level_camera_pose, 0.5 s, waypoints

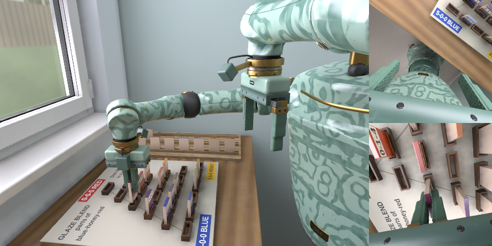R -164 392 646, 2 100 2, 99 -1 -16, 7. L 149 191 503, 0 100 0, -20 0 98, 110. Base. Camera 466, -1 31 95, 100 4 0
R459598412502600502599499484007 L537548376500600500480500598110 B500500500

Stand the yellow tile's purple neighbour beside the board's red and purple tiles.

R459603411502600502599498484028 L537548376500600500479500598110
